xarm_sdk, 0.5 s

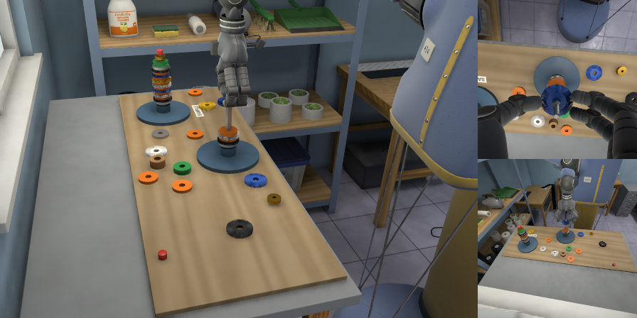R 613 -133 180, 3 1 -100, -17 98 0, 46, tips 0 -37 161, 15 32 161, -15 32 160. Base. Camera 731 975 668, -11 -85 -51, -99 12 2
arm.set_servo_cartesian([613.5, -133.0, 180.0, 179.7, 1.5, -170.0])
arm.set_gripper_position(257)
arm.move_thumb(0.0, -36.9, 160.5)
arm.move_index(15.2, 31.6, 160.5)
arm.move_middle(-15.2, 31.7, 160.4)
base.move(0.0, 0.0, 0.0)

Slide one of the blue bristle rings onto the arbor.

arm.set_servo_cartesian([612.6, -133.6, 123.0, 179.9, 17.2, -170.0])
arm.set_gripper_position(173)
arm.move_thumb(0.0, -32.3, 158.5)
arm.move_index(15.2, 28.1, 159.2)
arm.move_middle(-15.2, 27.3, 159.0)
base.move(0.0, 0.1, 0.0)
